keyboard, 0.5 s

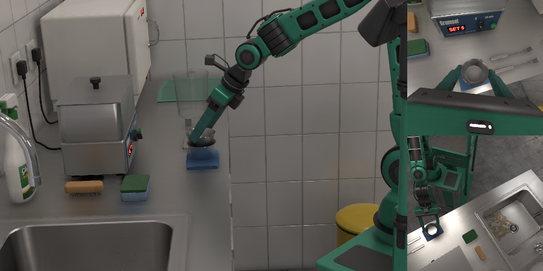R -40 623 1744, -52 82 24, 41 -1 91, 80. Camera 711, -2 34 94, 100 5 0

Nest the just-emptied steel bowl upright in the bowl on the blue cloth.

> f11 x10
